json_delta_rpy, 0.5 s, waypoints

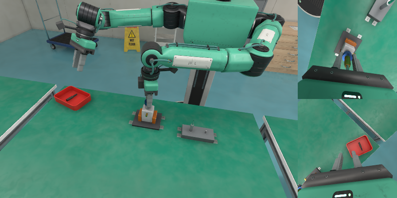R 606 -517 209, 37 -19 -91, -45 -90 1, 30. L 601 -202 111, 0 0 -100, 91 42 0, 31. Camera 1136 -44 580, -74 -22 -63, -32 95 4

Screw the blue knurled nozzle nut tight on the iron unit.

{"right": {"position": {"x": 0.0, "y": -0.1, "z": -0.1}}, "left": {"position": {"x": 0.2, "y": -1.6, "z": -0.2}, "rotation": {"roll": 0.2, "pitch": -0.4, "yaw": -63.4}, "grip": 0.21}}
